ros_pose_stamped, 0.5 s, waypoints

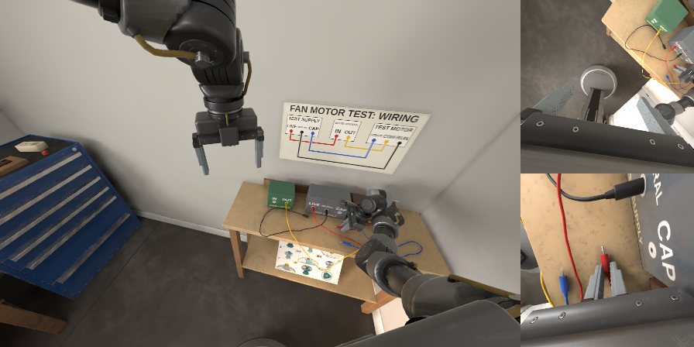R 506 -524 14, 13 23 -96, 88 -47 0, 12. L 456 -26 525, 0 0 -100, 0 -100 0, 110. Camera 132 -19 771, 74 -17 -65, -22 -98 0
right_pose: {position: {x: 0.5062, y: -0.5235, z: 0.0143}, orientation: {x: -0.849, y: -0.512, z: -0.115, w: 0.067}}
right_gripper: {position: 0.0121}
left_pose: {position: {x: 0.4563, y: -0.0262, z: 0.5250}, orientation: {x: -1.000, y: 0.000, z: 0.000, w: 0.000}}
left_gripper: {position: 0.1100}

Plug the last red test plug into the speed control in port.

right_pose: {position: {x: 0.5091, y: -0.5190, z: 0.0380}, orientation: {x: -0.850, y: -0.510, z: -0.115, w: 0.067}}
right_gripper: {position: 0.0000}
left_pose: {position: {x: 0.4568, y: -0.0265, z: 0.5248}, orientation: {x: -1.000, y: 0.000, z: 0.000, w: 0.000}}
